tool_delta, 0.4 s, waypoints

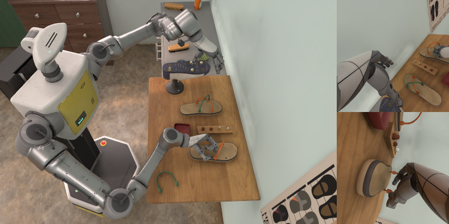R 204 1013 480, 67 48 -57, 67 -7 74, 13, tips 16 30 123, 18 71 124, 7 47 80, -11 43 71. L 167 767 804, 0 100 0, -95 0 32, 104, tips 9 10 133, 25 -112 135, 6 -113 135, -11 -113 131. Base. Camera 1063, 0 81 58, 100 0 0

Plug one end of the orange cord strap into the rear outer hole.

R495499520490501487501t500500500i500500500m500500500r500500499 L500500500500500500500 B500500500
